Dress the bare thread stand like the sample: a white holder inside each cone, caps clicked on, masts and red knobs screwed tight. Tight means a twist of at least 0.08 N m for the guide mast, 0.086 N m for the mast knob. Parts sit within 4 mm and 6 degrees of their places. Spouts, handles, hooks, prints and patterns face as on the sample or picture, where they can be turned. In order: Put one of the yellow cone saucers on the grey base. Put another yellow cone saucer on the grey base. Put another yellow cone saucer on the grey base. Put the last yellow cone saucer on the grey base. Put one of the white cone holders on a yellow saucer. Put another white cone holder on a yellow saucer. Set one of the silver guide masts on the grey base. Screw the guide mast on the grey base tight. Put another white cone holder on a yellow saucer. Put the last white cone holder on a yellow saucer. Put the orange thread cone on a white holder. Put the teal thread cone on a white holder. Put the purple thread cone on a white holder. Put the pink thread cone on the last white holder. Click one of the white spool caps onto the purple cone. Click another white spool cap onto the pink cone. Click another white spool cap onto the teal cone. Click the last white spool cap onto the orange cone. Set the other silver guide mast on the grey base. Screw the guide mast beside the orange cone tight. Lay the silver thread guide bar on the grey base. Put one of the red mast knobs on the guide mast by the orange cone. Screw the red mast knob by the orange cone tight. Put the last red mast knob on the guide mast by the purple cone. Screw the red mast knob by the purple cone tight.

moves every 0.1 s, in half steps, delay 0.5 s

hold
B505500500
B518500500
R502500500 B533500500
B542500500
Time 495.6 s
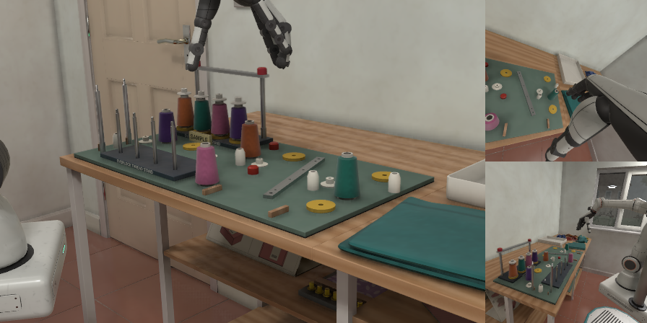C517 R494545556500600499599500516136t521485675i530648677m506649678r482650673l460647646e362497525

B541500500
R500500498 B530500500
B513500500
hold
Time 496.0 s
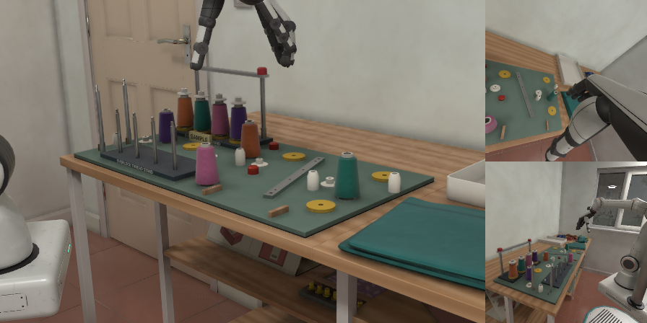C517 R498545557501600499599499516136t521484675i530648677m506649678r482650673l460647646e365497526

hold
R500496500500500500500 B501500500
R504486500e506482501
R504466498e502464500
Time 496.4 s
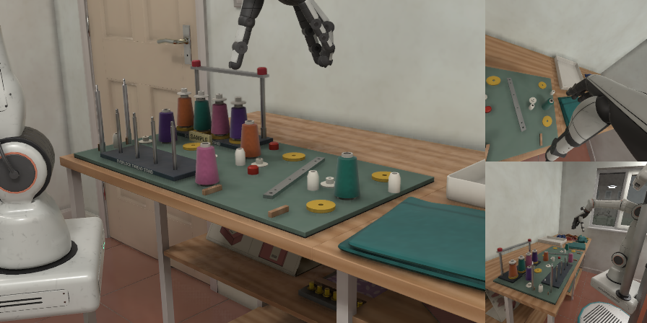C517 R515546560499600499599501516136t521484675i530649677m506649678r482650673l460647646e381497528

R498450498e500454500
R496448498e500456500
R498452500e500458500
R500462498e500458500
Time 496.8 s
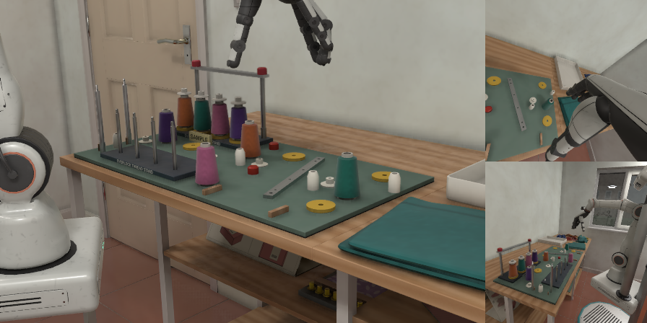C517 R514544560499600499599501516136t521484675i530649677m506649678r482650673l460647646e382496529

R500476498e500466500
R500492498
hold
hold
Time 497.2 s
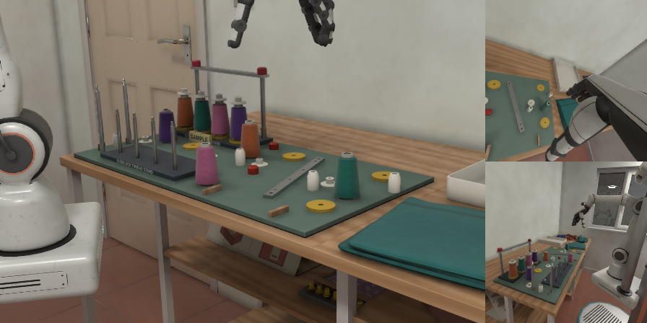C517 R514535559499600499599501516136t521484675i530649677m506649678r482650673l460647646e383488529

hold
hold
Rm500498500
Ri497500500m500479499r500489502l500498501
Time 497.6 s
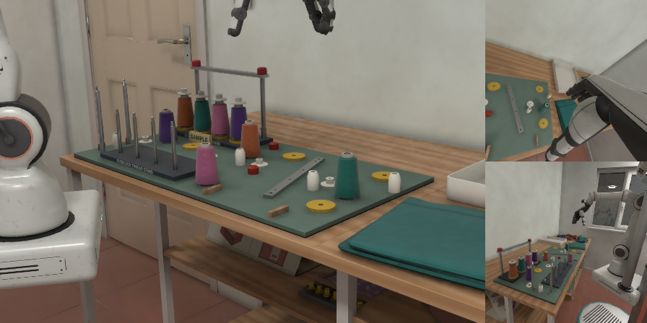C517 R514531559499600499599501516136t521484675i530649677m506649678r482650673l460647646e382481529

Ri494500500m500443482r500447494l502472509
Ri493500499m502425449r502413457l508428497
Ri495500499m503442434r504428428l510414458
Rm503474451r502469434l506446433
Rm501494479r501496467l502483450
Rm500499494l500501478
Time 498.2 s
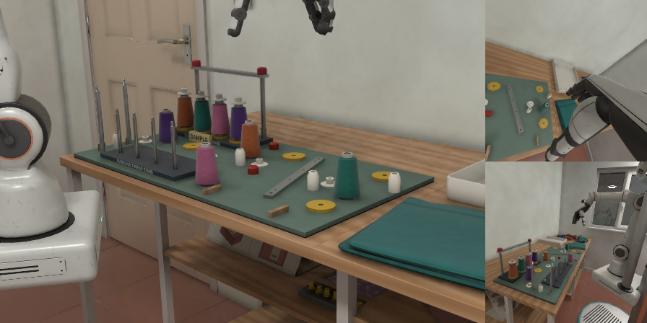C517 R514531559500600499599501516136t521485675i529649677m506642678r482647673l460646646e382482529

Rr500500497
Rt500501500i500495501m500500499l501501496
R508512505t500506501i500486502l501501498
R523528512502498500500t500511501i500482502
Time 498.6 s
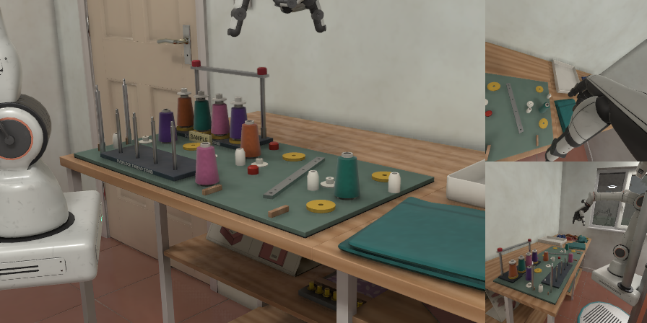C517 R514531559500600499599501516100t521484675i522648676m508563611r485557605l470553608e382482529

R540550522502496500500t500515501i500485501
R553566529504494500500t500513500i500487500
R559576534504494500500t500512500i500488500
R561578534504494498500t500512500i500488500
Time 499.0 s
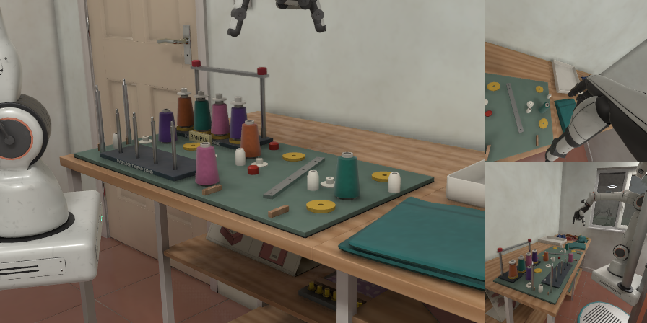C517 R514531559500600499599501516098t521485675i522647676m508562606r485557595l469555586e382482529

R561576536504494498500t500513500i500488493
R563576536506494499500t499512500i499492494
R563578536506494499500t500509497i499496493
R561580534504494496500t500509491
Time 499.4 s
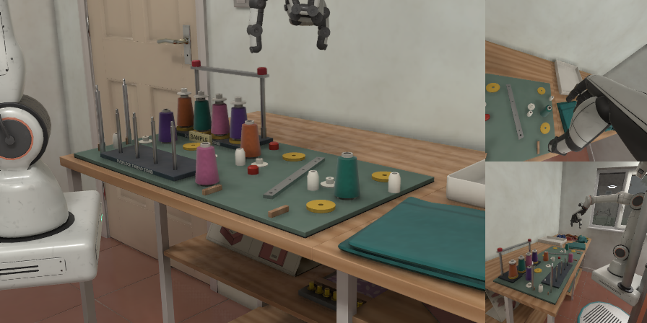C517 R522541564499600501598501519071t522501677i522625678m509562606r485557594l470555585e390481530

R561578536504496496500t501506499i501494497m500500499r500500499l500500499
R563578536506496499500t499495503i500500499m501500500
R563578536506494499500t500497503m500500501
R561578534506494497500t500498501m500500501l501500500
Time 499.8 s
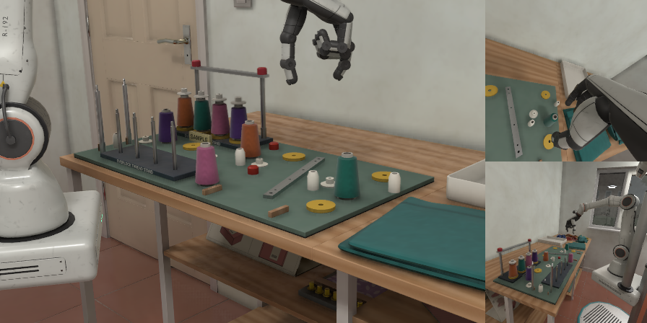C517 R536558572497600503597502524048t521516677i522609673m509562606r485557594l470555585e406482534

R563578534504494496500t500503496r500500501
R563576534504494496500t499504494
R559574534506496497500t499502494
R557574534506496499500
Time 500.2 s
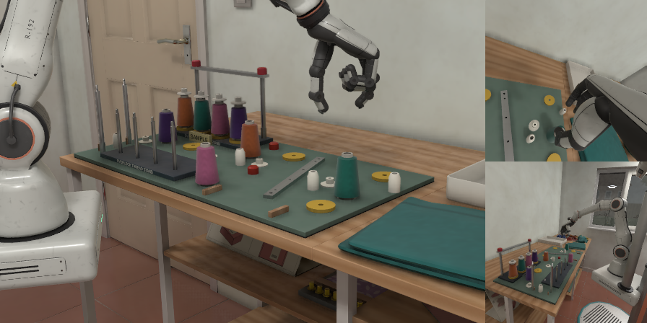C517 R549575580496600506596502528039t522523674i522605669m509562605r485557593l469555584e424486538

R542562524t500500498
R521546512502498496500
R506526505
R500510500
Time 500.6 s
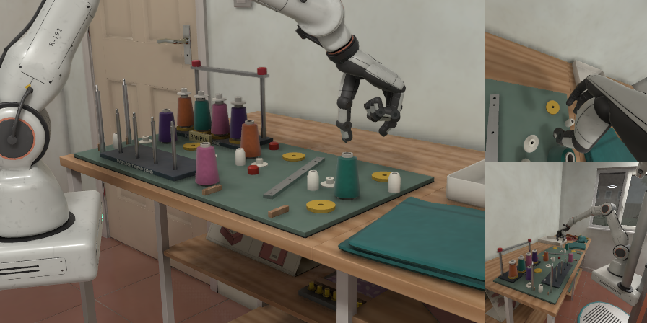C517 R563593588495600508594502533040t522524672i521608669m509562606r486557594l470555584e441495543

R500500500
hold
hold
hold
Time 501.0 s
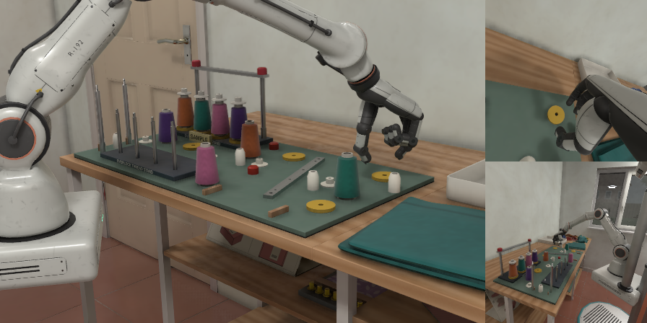C517 R572607593494599510594502535039t521525668i521608669m509562606r486557594l470555584e453504547

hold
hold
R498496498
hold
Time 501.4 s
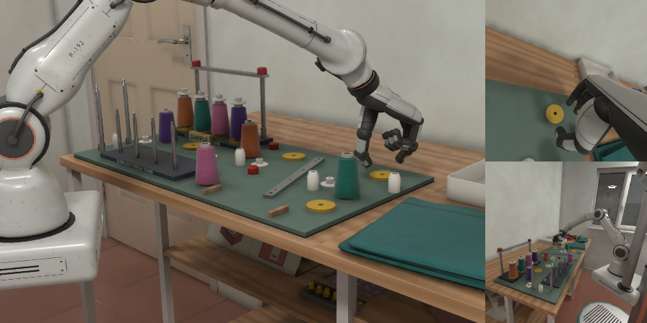C517 R572608593496599510594500535039t521525667i521608669m509562606r486557594l470555584e453504547

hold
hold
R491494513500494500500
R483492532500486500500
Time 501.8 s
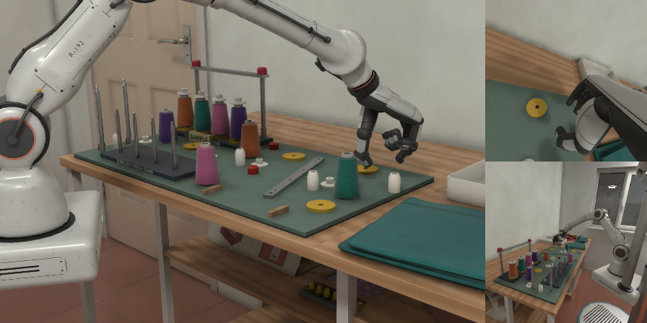C517 R572608593496599510594500535039t521525667i521608669m509562606r486557594l470555584e453504547

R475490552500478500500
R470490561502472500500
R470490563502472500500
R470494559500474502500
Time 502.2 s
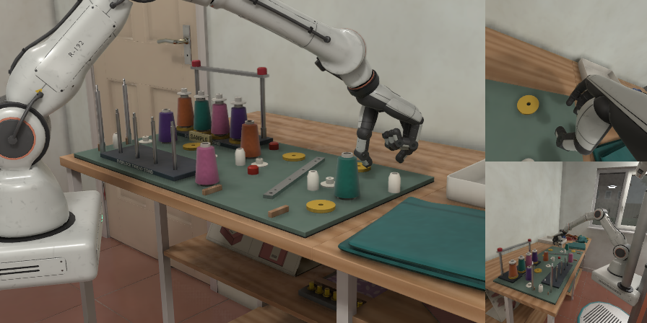C517 R572608593496599510594500535039t521525667i521608669m509562606r486557594l470555584e453504547

R480508540500482502500
R490520517502492500500
R498514502
R498504498502500500500
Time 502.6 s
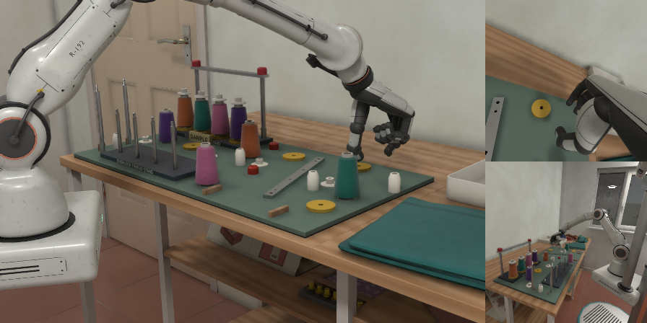C517 R568606604494599510587500549039t521525667i521608669m509562606r486557594l470555584e453504549

hold
hold
hold
R497508506
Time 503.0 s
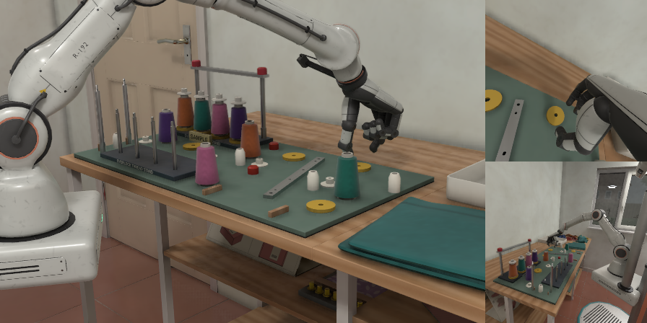C517 R564608613493599508580501560039t521525667i521608669m509562606r486557594l470555584e454506552

R495518514
R494526518
R495524514
R495522508
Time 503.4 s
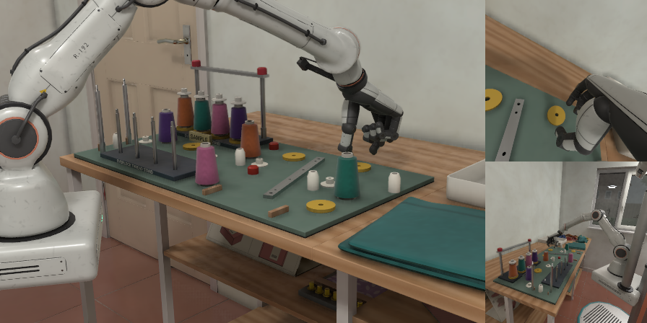C517 R564609613492599509580501561039t521525667i521608669m509562606r486557594l470555584e454507552

R496516504
R498510500502500500500
hold
hold
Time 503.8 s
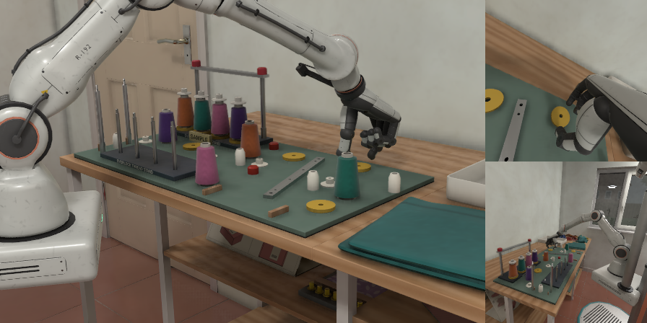C517 R563614616492599509580501561039t521525667i521608669m509562606r486557594l470555584e455508553

hold
R498508498t501505492i502495490
R498516498t503511487i503489487
R498518498t502511489i502489490
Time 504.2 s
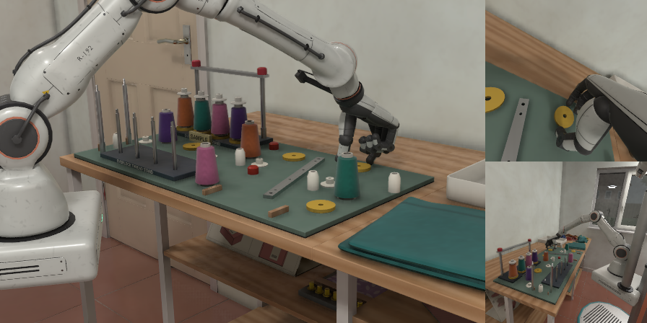C517 R563617617492599509580501561039t521525667i521608669m509562606r486557594l470555584e456509554

Rt500504498i499502501
R498502498t497498505i499499503m500500498r500500498l500500499
R498500498i500498502m500499495r500500496l500501497
Rr500500496l501500496
R498500498t500502498i501496497m500500495r500500496l501501496
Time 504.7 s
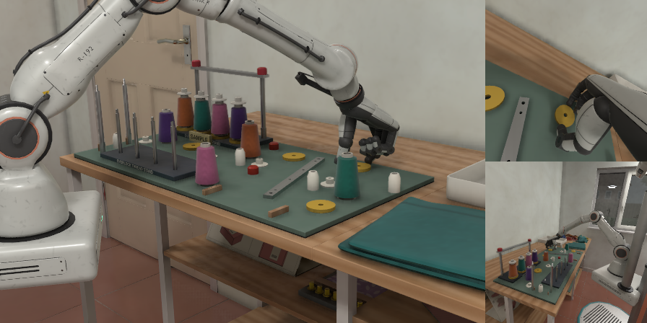C517 R562619617492599509580501561030t523531660i523601659m509562606r486557594l470555584e457510555

R498500498i501497497r500501497
R498498498t500503498m500501497r500501497l500501498
R498496498r500501498
R498494498t500503499i500498499
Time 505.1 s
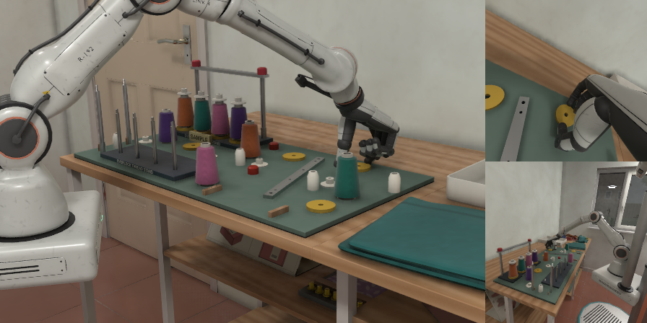C517 R563619617492599510580500561029t522531660i523601660m509562604r486557592l469556583e457510555

R498494498
R498494498
R498494498t501503498i501497498m500500499
Rt501504498m500500498r500501498l501500499
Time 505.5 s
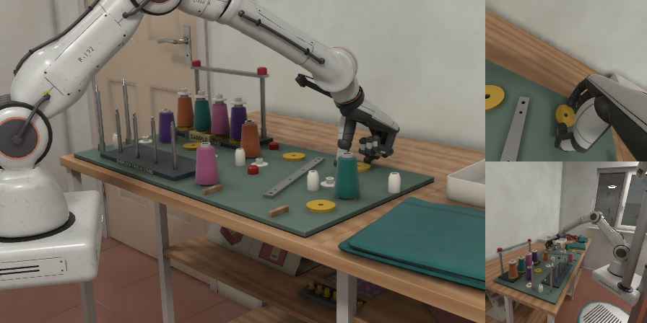C517 R563619617492599509580501561029t522531659i523600658m509562598r486558588l470557579e457510555

Ri501496498m500500497l501501498
R500496498t501507496i501494498r500501497l500501498
Ri501493498m500501497r500501497l500501498
Rt501508496m500501497l500501498
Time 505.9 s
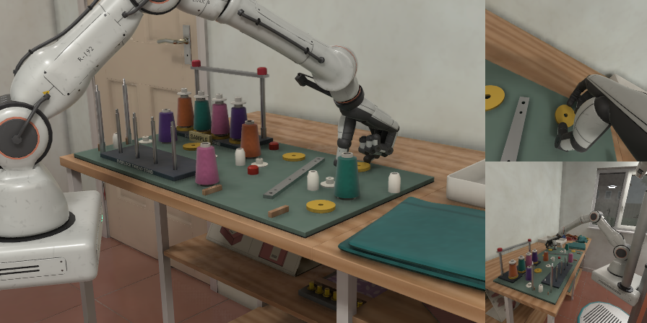C517 R562618617492599509580501561028t522532658i523600658m509562598r486558587l469557578e457510554

R498496500t500509496i501492497m500501497r499501497l500501498
R498484500
R496470498i501491497m500500498r500501498l500500498
R484454496500496500500
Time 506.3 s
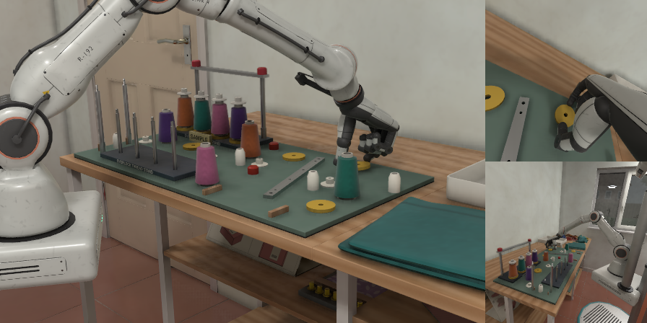C517 R563618617492599509580501561028t523532657i524600657m509562595r486559585l470558577e457510554

R468448497500492500500
R438450500500482500500
R408462499500474500500m500501499r499501499l501501499
R394468498500472500500
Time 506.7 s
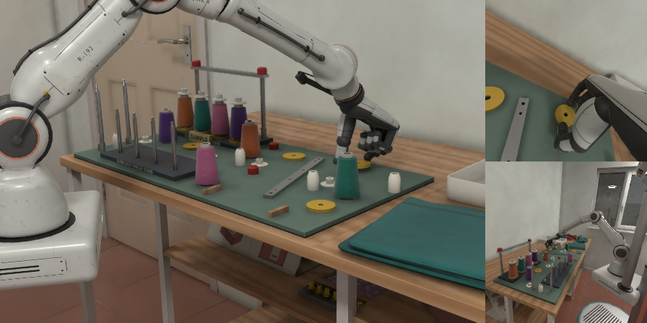C517 R563617617492599509580501561029t523532656i524600657m509564591r485560581l469559574e456509554

R394470498500472502500
R392470498500470504500
R392470498500470504500
R394468498500470504500
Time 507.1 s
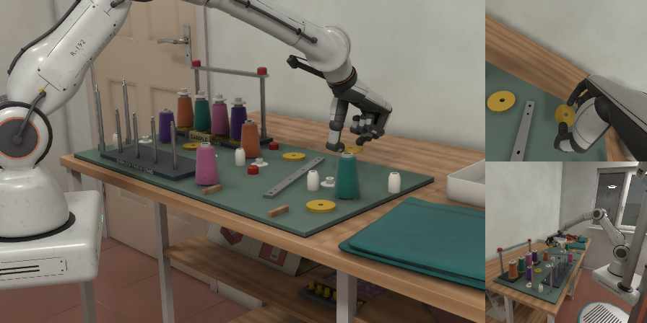C517 R556607617492599509575500566029t523532655i523600657m509563590r486561580l469559573e450503552

R392468500500470504500
R392468500500470504500
R392470498500470504500
R392470498500470504500
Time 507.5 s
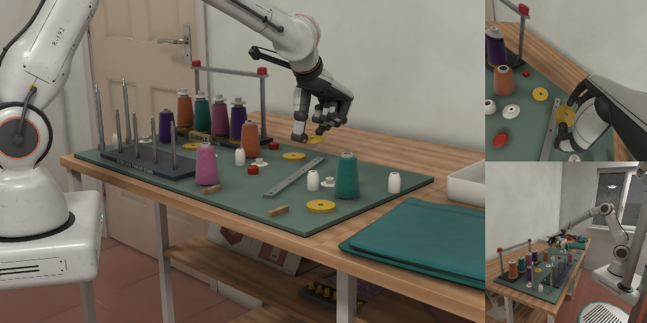C517 R533601617492599507560499580030t523532655i523600657m509564589r485561580l469560572e436492548

R394470498500470504500
R392468500500470504500
R392468498500472504500
R392470498498470504500
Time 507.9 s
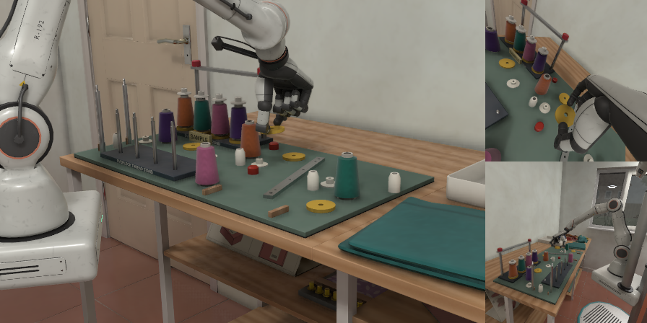C517 R510594617490599505541500591030t523532655i523600657m509564589r485561580l469560572e422486543

R394470498498470504500
R398470498500472504500
R404474499500474504500
R432494499500480504500
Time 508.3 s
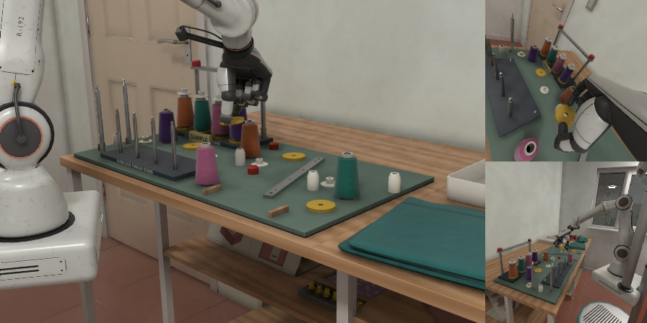C517 R487588617490599503521500598030t523532655i523600657m509564589r485561580l469560572e408482538

R464514499500490504500
R486516499500496504500
R494508499
hold
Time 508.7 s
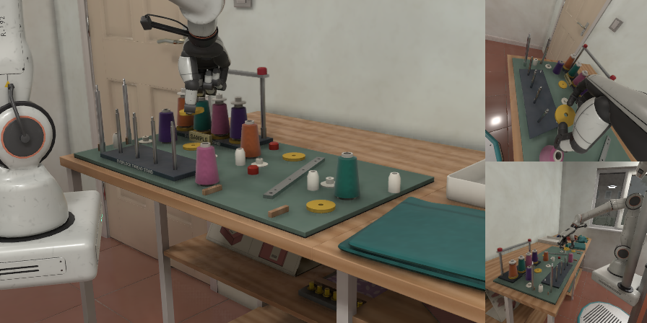C517 R464581617490599500500500600030t523532655i523600657m509564589r485561580l469560572e395481531

Rt500508498i502490496
hold
hold
hold
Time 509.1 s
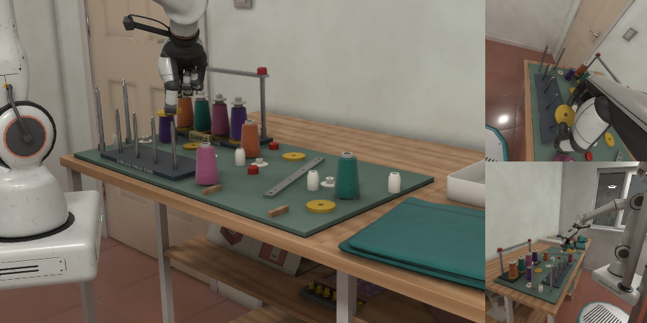C517 R454582617489599498490501600030t523532655i523600657m509564589r485561580l469560572e392481529

hold
hold
R502500498
hold
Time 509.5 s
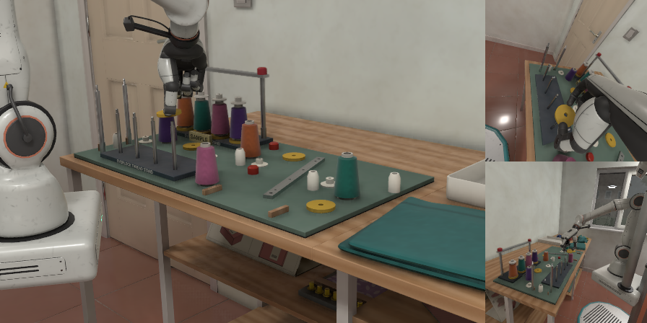C517 R454583617488599498490501600030t523531656i524600657m509564589r485561580l469560572e392481529

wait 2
R504506500493500505500
R508516501489500509500
R508524501
R502528500498500502500
